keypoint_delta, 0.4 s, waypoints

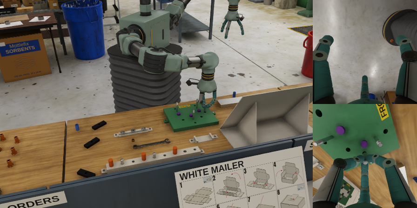R 227 725 1177, 0 100 0, 72 0 70, 6, tips 0 -10 146, 10 5 146, -10 5 146. L 477 554 1804, 0 100 0, -52 0 -85, 142, tips 0 82 147, 71 -41 147, -71 -41 147. Base. Camera 788, -2 52 86, 100 3 0

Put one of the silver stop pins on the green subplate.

R499500498497500497503500504t500517490i478487484m523487483 L500500500500500500500500500 B500500500
